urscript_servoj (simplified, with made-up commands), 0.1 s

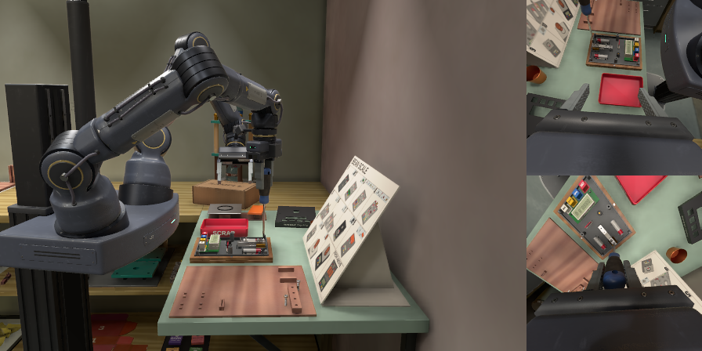R joints -16 61 47 80 -54 80 -81, 429 112 195, 0 -1 -100, 41 91 0, 33. L joints 27 16 -27 118 31 67 -152, 296 317 159, 15 -69 -71, -98 -20 0, 90. Torso joints 568. Base. Camera 616 -1023 443, -16 97 -19, 99 17 1
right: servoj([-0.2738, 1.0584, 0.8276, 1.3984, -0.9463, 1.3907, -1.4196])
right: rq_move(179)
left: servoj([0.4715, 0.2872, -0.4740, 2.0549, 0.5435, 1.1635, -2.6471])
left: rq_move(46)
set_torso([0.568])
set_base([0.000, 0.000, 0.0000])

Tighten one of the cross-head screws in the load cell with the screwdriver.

right: servoj([-0.2352, 1.0982, 0.9170, 1.3982, -1.0159, 1.4397, -1.9026])
right: rq_move(255)
left: servoj([0.4699, 0.2840, -0.4742, 2.0546, 0.5415, 1.1657, -2.6436])
set_torso([0.567])
set_base([0.000, 0.000, -0.0001])
